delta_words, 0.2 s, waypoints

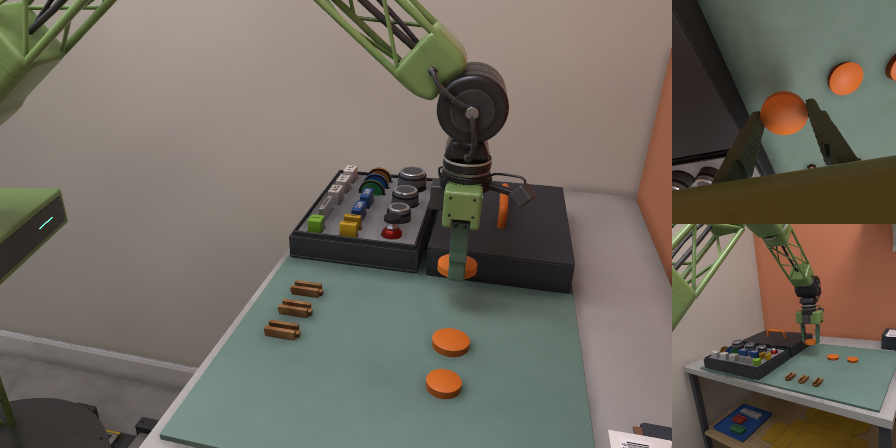R 172 434 743, 0 100 0, -25 0 -97, 55. Base. Camera 1332, 0 44 90, 100 1 0

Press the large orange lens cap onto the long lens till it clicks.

R left 2 up 36 away 36 ccw 3 close 10 B500500500
